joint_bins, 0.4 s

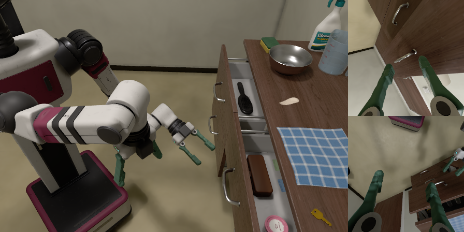R joints 106 -6 12 -157 107 -148, 508 95 320, 0 0 -100, 0 100 0, 100. L joints -6 19 110 0 -35 5, 494 374 98, 93 12 -35, -3 97 25, 60. Torso joints 578. Camera 825 -87 855, -51 48 -71, 68 73 1

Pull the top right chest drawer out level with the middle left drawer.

done
